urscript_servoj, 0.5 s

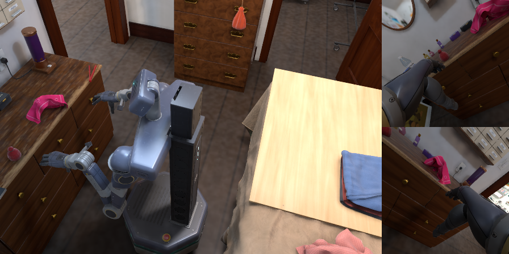R joints -2 14 19 135 17 -89 -15, 452 -230 444, 42 4 -91, 90 8 42, 96, tips 15 -12 123, 21 104 125, 4 106 126, -12 107 122, -28 105 102. L joints 28 20 -28 134 6 -90 7, 465 202 457, 41 -1 -91, -91 1 -41, 96, tips 15 12 123, 21 -105 124, 4 -106 125, -13 -107 122, -28 -105 102. Torso joints 294. Base. Camera -373 860 1749, 18 -64 -75, -95 -30 4
servoj([-0.0409, 0.2379, 0.3394, 2.3584, 0.2948, -1.5512, -0.2632]) # right
rq_move(0) # right
set_thumb([0.015, -0.012, 0.123]) # right
set_index([0.021, 0.104, 0.125]) # right
set_middle([0.004, 0.106, 0.126]) # right
set_ring([-0.012, 0.107, 0.122]) # right
set_little([-0.028, 0.105, 0.102]) # right
servoj([0.4890, 0.3490, -0.4803, 2.3450, 0.1129, -1.5723, 0.1235]) # left
rq_move(0) # left
set_thumb([0.015, 0.012, 0.123]) # left
set_index([0.021, -0.105, 0.124]) # left
set_middle([0.004, -0.106, 0.125]) # left
set_ring([-0.013, -0.107, 0.122]) # left
set_little([-0.028, -0.105, 0.102]) # left
set_torso([0.294])
set_base([0.000, 0.000, 0.0000])

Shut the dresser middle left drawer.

halt
